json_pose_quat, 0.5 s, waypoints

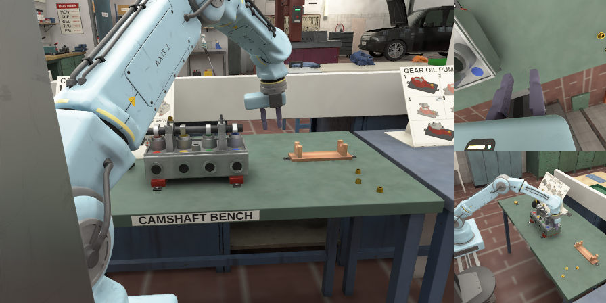R 643 -339 162, 10 -14 -99, -11 -99 12, 26. Base. Camera -208 -170 395, 94 -4 -34, -5 -100 -2
{"arm": {"position": [0.643, -0.339, 0.162], "rotation": [0.066, 0.995, -0.052, 0.056], "gripper": 0.026}, "base": [0.000, 0.000, 0.000]}

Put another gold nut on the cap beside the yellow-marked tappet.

{"arm": {"position": [0.598, -0.495, 0.092], "rotation": [0.072, 0.935, -0.328, 0.115], "gripper": 0.027}}
